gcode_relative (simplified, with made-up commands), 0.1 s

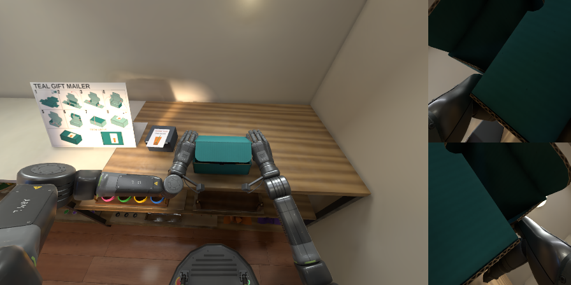R 540 -174 862, 84 -7 -53, 52 38 77, 96, tips 15 -12 123, 19 99 126, 4 106 125, -13 107 122, -28 104 102. L 544 103 855, 84 6 -54, -51 41 -76, 53, tips 19 -38 124, 17 -105 124, 3 -106 125, -12 -107 121, -28 -103 103. Base. Head 0 45. Camera 96 0 1371, 67 0 -74, 0 -100 0

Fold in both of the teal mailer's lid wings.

T1 G91 G1 X0.3 Y0.0 Z-0.2
T1 M100 (index) 0.4 1.0 -0.1
T2 G91 G1 X0.3 Y0.0 Z-0.2 A0.0 B0.0 C0.0 S56.1
T2 M100 (index) 0.8 -1.6 -0.5
